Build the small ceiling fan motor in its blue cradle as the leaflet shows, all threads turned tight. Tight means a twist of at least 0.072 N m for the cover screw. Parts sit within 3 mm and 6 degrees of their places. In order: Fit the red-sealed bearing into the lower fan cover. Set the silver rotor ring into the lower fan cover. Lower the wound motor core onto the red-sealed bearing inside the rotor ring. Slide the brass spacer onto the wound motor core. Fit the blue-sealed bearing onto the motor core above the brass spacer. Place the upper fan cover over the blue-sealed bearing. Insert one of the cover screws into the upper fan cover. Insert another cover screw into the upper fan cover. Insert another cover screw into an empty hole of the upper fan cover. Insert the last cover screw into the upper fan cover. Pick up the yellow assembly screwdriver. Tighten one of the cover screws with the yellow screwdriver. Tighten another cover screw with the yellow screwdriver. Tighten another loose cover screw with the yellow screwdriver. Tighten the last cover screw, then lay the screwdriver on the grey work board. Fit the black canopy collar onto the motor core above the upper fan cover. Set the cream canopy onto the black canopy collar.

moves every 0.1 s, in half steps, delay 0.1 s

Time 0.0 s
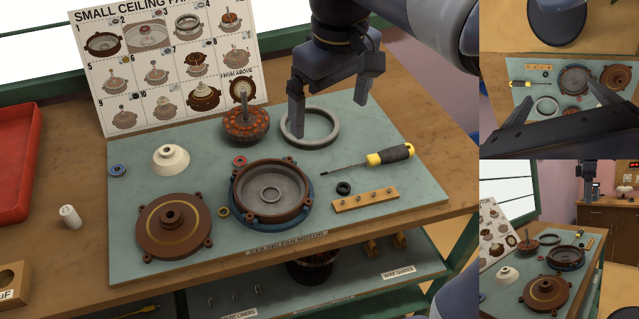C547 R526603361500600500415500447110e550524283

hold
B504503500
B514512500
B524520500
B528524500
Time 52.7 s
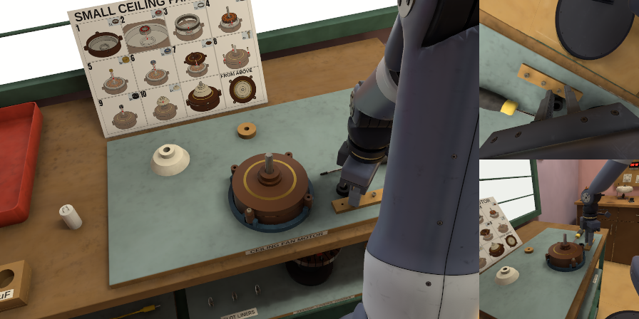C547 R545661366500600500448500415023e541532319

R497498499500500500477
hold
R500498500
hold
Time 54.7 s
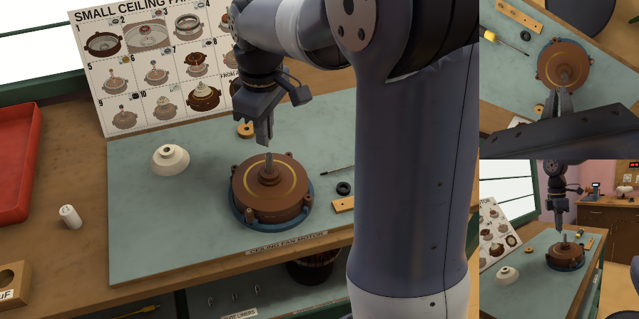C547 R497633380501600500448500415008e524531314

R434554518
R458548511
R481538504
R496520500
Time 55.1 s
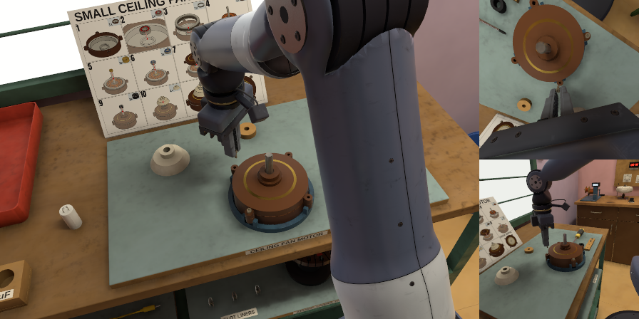C547 R485644383500600500448500415008e517536322

hold
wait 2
R502500499
hold
R504500500
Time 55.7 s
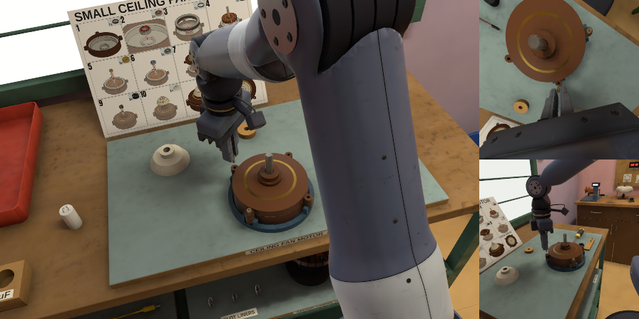C547 R485645383500600500448500415008e517536323

hold
hold
hold
R499508498
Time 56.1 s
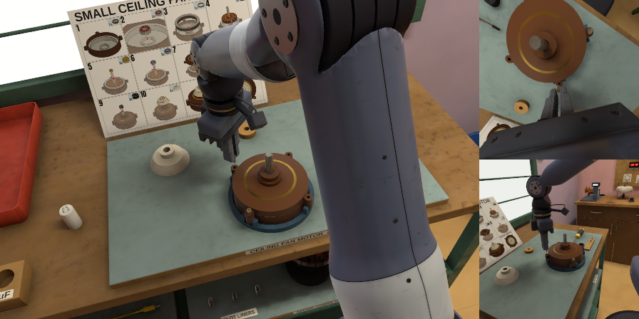C547 R485645383500600500448500415008e517536323

R498516497
R499520498
R500516500
R502510499
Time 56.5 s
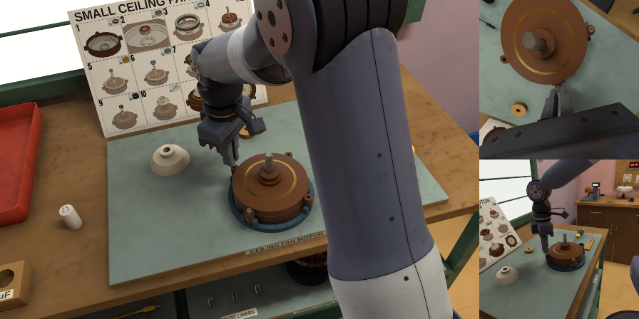C547 R485649383500600500448500414008e516538324

hold
hold
hold
R502508499
R500516500
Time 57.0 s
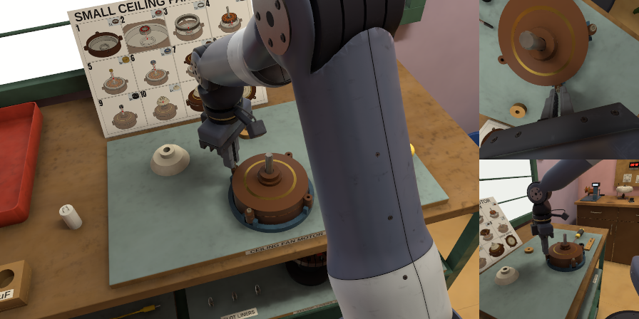C547 R485650383500600500448500415008e515538325

R500512500
R502504499500500500512
hold
hold
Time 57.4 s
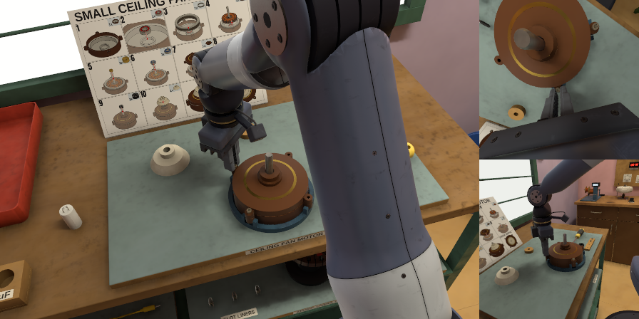C547 R485652383500600500448500415016e515539326

hold
R500496500
R502482499
R505462497500502500503
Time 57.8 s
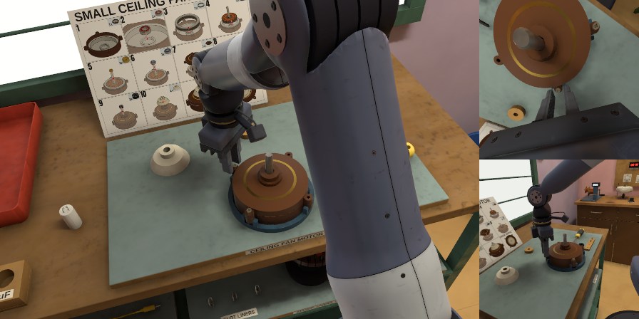C547 R485651383500600500448500415020e515538325

R520442495500506500500
R537428492500512500500
R557428487500518500500
R574438484500524500500
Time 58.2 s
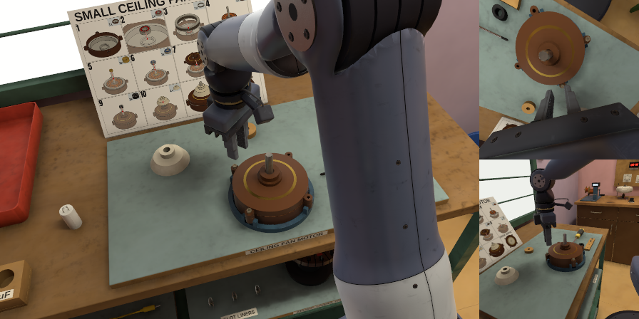C547 R492637381500600500441500419023e522532316

R588456483500528500500
R594476481500530500500
R595500480500530500500
R594520481500530500500
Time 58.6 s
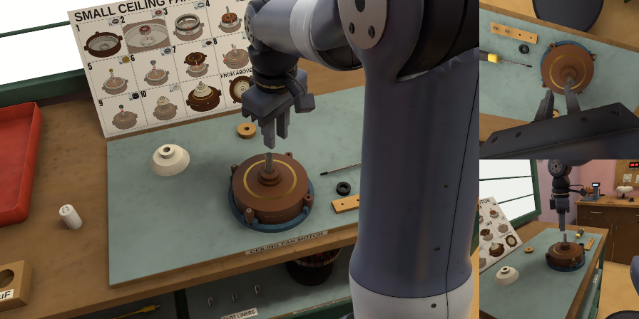C547 R512631377499600501425500434023e531528307

R594536481499530498500
R590542483499530498500
R588546483500530500500
R588546483500528500500
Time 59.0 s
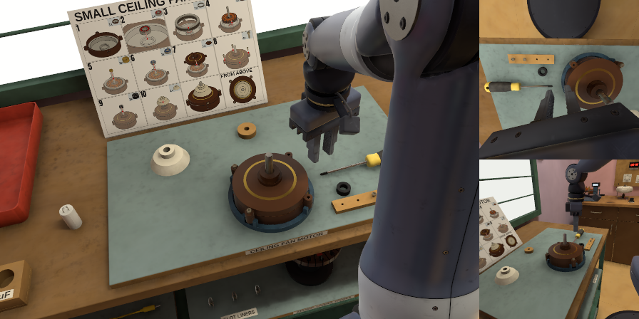C547 R531640373499600500412499453023e536528308

R589546482499528498500
R588546483501528497500
R573556486502524499500
R555564491500518500500
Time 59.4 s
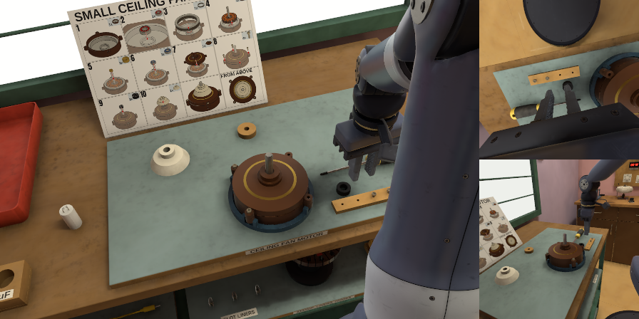C547 R549651369500600501404500472023e542530313

R529558494
R510542497
R502522499
R500506500
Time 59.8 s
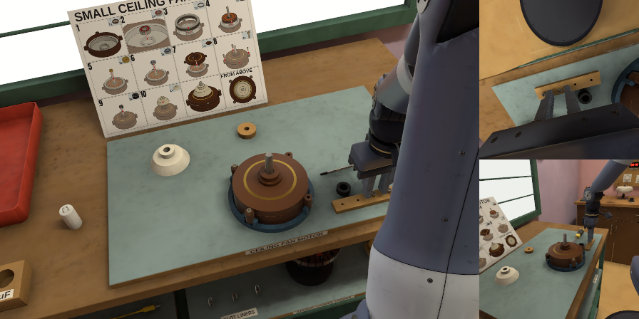C547 R553661369500600500403500475023e545533320

R500500500502502499500
hold
R500498500500500500500
hold
R498498501
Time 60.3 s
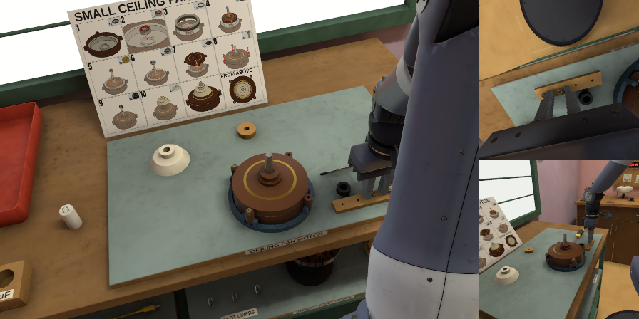C547 R553661369500600500403500476023e545533320

R497498502
R497496502500500500477
hold
R497498499
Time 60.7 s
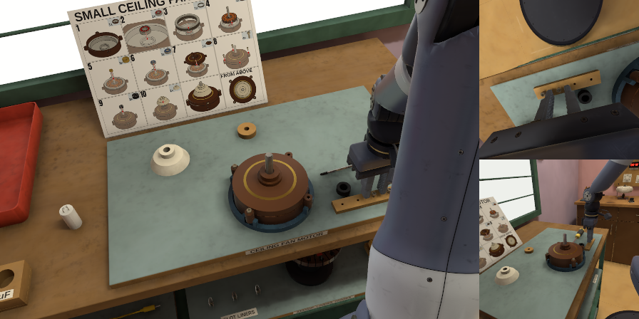C547 R553660369500600500403500476015e545533320

hold
hold
hold
R502496499
R502480499
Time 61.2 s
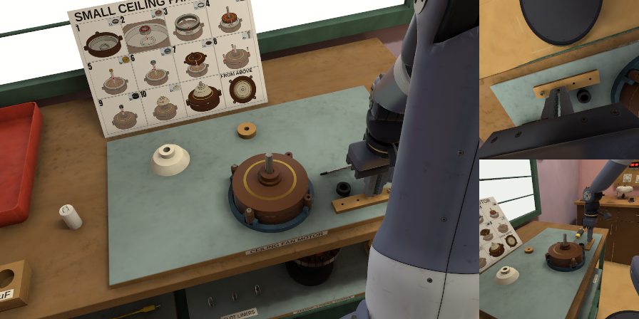C547 R553660369500600500403500476008e544533320

R497462502500502500500
R475448513500514500500
R452440524500528500500
R429454538500542500500
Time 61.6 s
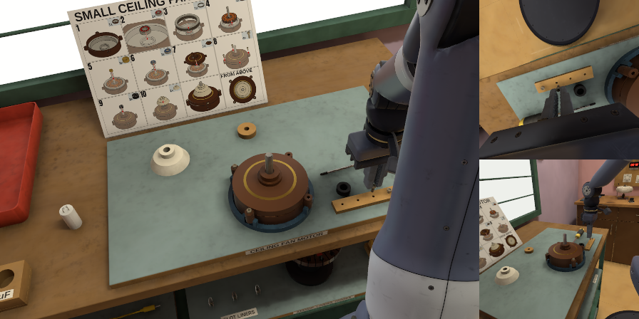C547 R549651371500600500401500483008e541530313

R412470548501550502500
R405480552501554502500
R407482551499556503500
R412482548499554503500
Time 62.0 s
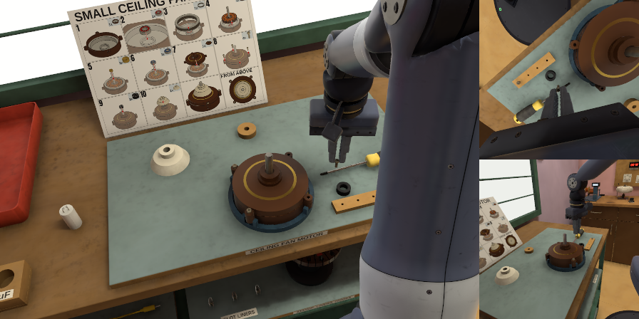C547 R531645381501600500402501521008e534532318

R418486546501550502500
R442502532501534502500
R468518517500520500500
R487516505
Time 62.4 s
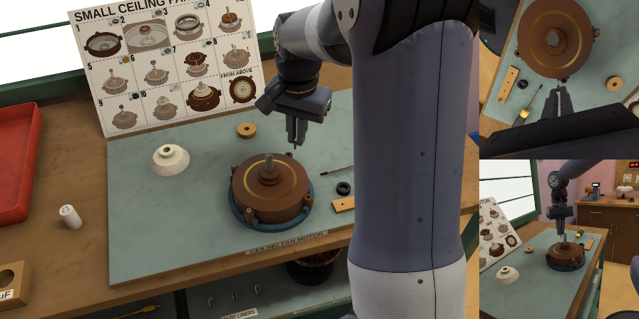C547 R516644390500600500413500550008e529535324

hold
R502500499501500502500
hold
hold
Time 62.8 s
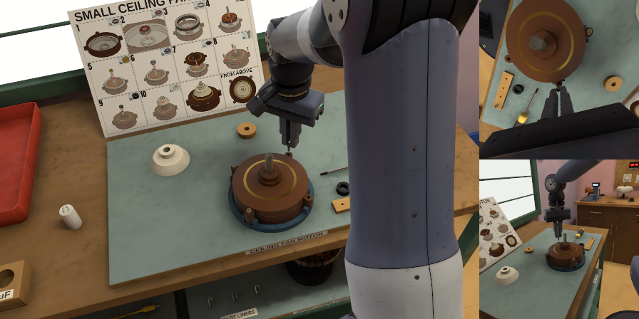C547 R514645390500600500414500552008e529535325

R502508499
R503516501
R502520499
R502516499
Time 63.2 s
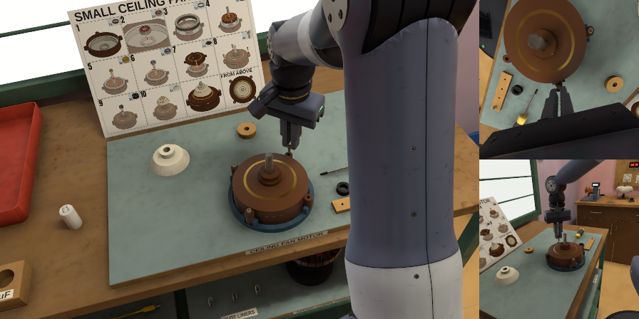C547 R515647391500600500414500552008e529536326

R500508500
hold
hold
hold
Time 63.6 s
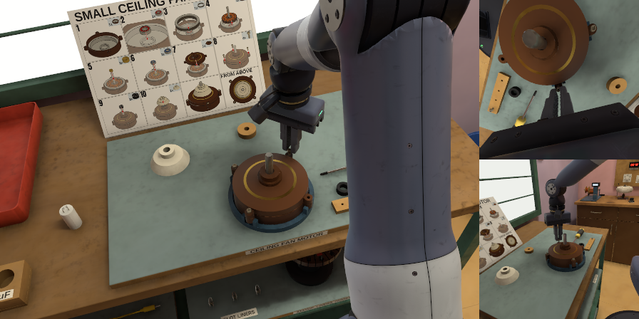C547 R515649391500600500414500552008e528537327

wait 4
R499508498
R499516498
R502514499
R502504499500500500512
hold
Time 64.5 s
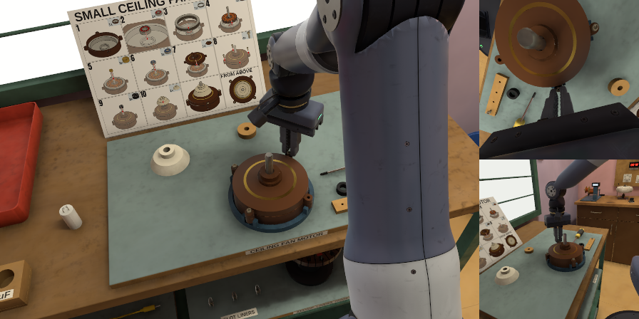C547 R514652391500600500414500552008e528537328

hold
hold
R500496500
R502480499
R510464497500504500503
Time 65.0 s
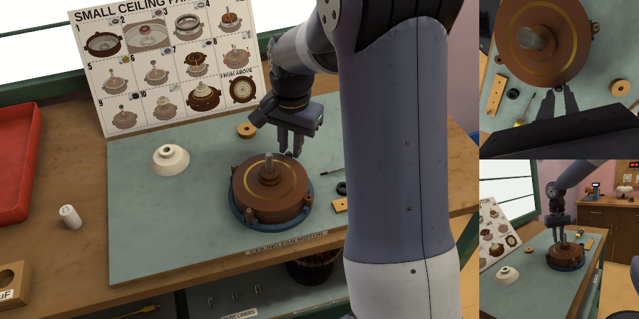C547 R515651390500600500414500552020e528537327

R536462486500516500500
R564472471500530500500
R584492461500540500500
R595508460500544500500
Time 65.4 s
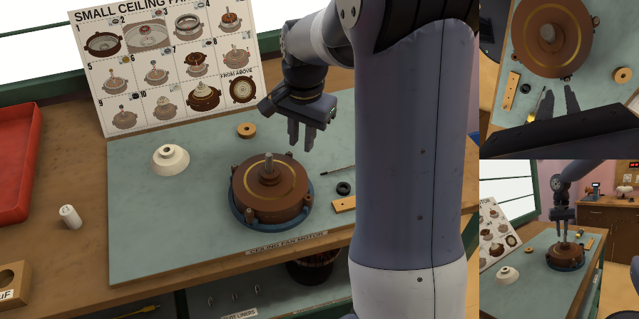C547 R524645386500600500424500565023e534533320

R596516459500544500500
R596516459500544500500
R596516459499546498500
R596518459499544498500
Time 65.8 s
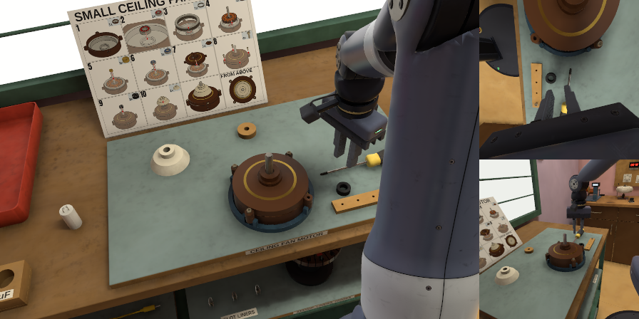C547 R545648377499600500450499586023e542531316

R585532463500538500500
R569546471500532500500
R539550484499520498500
R515542494
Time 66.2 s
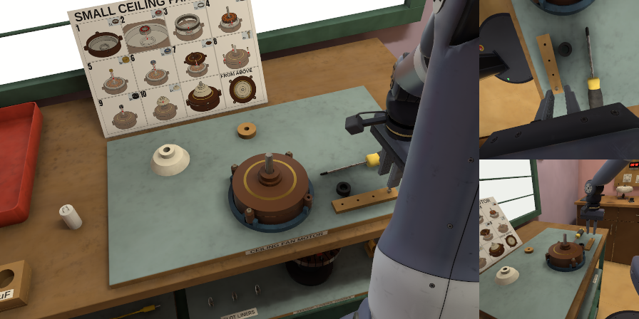C547 R562656370499600500475500597023e548533319

R502524499
hold
hold
hold
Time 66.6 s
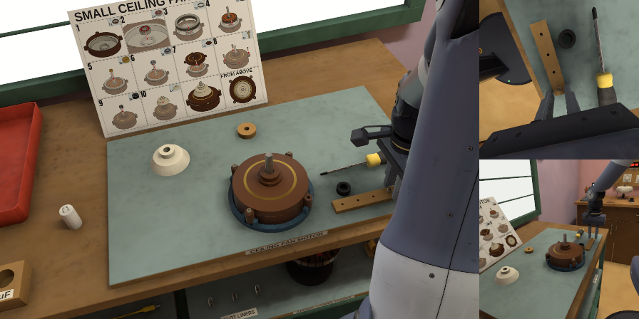C547 R562660370500600500476500597023e549534321

R498500501
R497500502500500500477
R497500502
hold
hold
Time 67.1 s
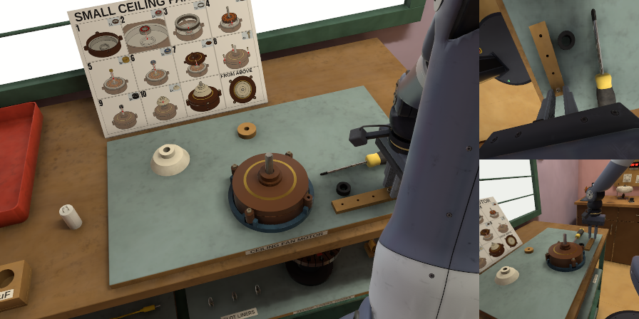C547 R562660370500600500476500597009e549534321

hold
hold
R499496498
R499480498
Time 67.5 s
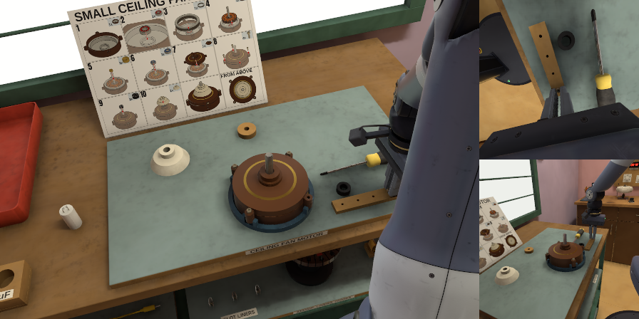C547 R562660370500600500476500597008e549534321

R496464498500502500500
R478446494502514499500
R453440488500526500500
R426452481500540500500
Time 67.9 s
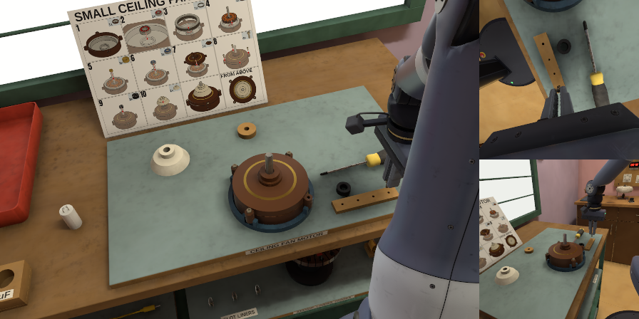C547 R557650369500600500486500599008e544530312

R408470478500550500500
R400478476501556502500
R401480475499556503500
R405482477499554503500
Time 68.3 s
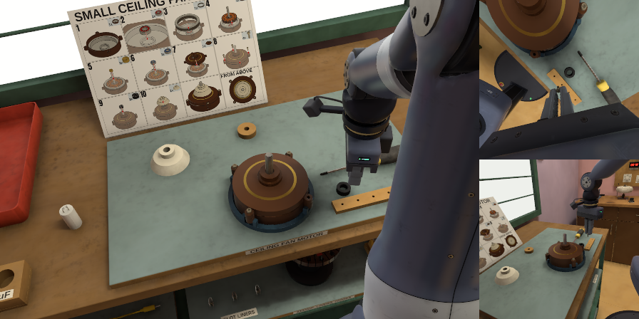C547 R536644364501600500526500597008e537527303

R413486480499550503500
R438502486501536502500
R465518493500520500500
R486516497498508501500
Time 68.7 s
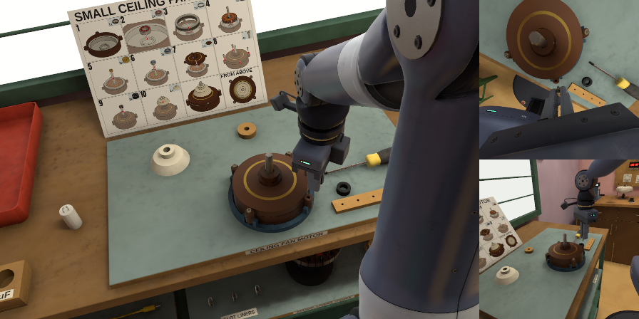C547 R522644361501600500551499586008e534526302

hold
hold
R500510500
R501518502
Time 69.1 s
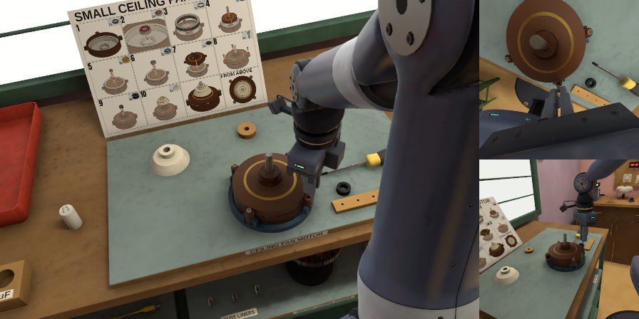C547 R522646361500600500552500586008e533527303

R501522502
R500518500
R501510497
R502504499
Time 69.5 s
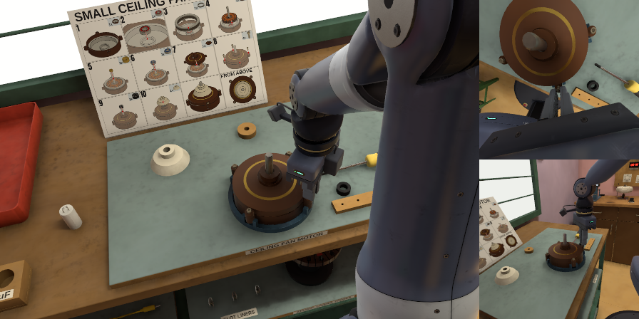C547 R522650361500600500551500586008e533528306

hold
hold
R500508500
R500516500
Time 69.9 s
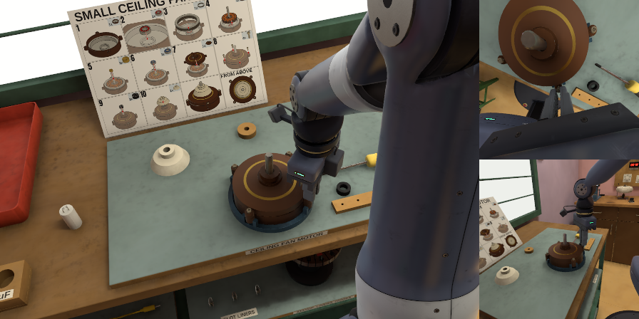C547 R522650361500600500551500586008e533528307

R500514500
R500504500501500502512
hold
hold
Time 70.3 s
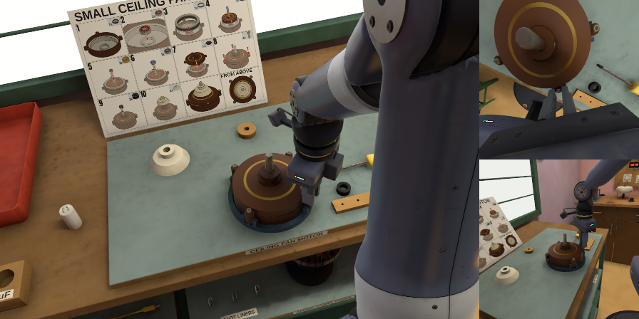C547 R522652361500600500551500586020e533528308

hold
R500496500
R500484500
R505468504501498502532
R524460516502490508500
